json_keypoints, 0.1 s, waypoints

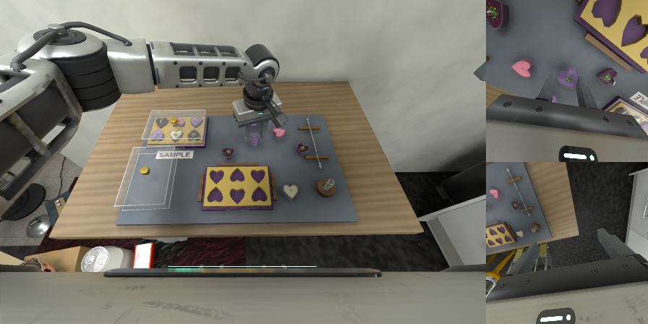R 358 -407 325, 0 0 -100, 0 -100 0, 110. L 464 -35 59, 0 0 -100, -33 94 0, 36. Base. Head 0 58. Camera 109 -1 479, 53 0 -85, 0 -100 0
{"right": {"points": [357.5, -406.8, 445.2, 357.5, -341.7, 325.2, 357.5, -471.7, 325.2]}, "left": {"points": [463.7, -34.5, 178.6, 454.3, -8.4, 58.5, 473.0, -61.4, 58.7]}, "base": [0.0, 0.0, 0.000], "head": [-0.001, 1.013]}

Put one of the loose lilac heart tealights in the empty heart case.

{"right": {"points": [356.8, -406.8, 445.5, 356.8, -341.8, 325.5, 356.8, -471.8, 325.5]}, "left": {"points": [323.5, 45.3, 188.6, 337.5, 68.4, 68.6, 310.0, 21.9, 68.6]}, "head": [-0.013, 1.005]}
